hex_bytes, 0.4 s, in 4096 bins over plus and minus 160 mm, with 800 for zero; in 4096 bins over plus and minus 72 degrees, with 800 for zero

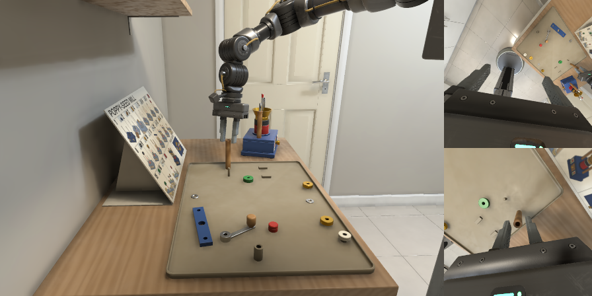R 20 301 929, -8 99 -15, -88 0 48, 31. L 240 -157 423, 0 100 0, -51 0 86, 110. Base. Camera 1275, 0 34 94, 100 1 0

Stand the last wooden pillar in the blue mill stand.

8027FD82E800800800B80800800800800800800000800800800
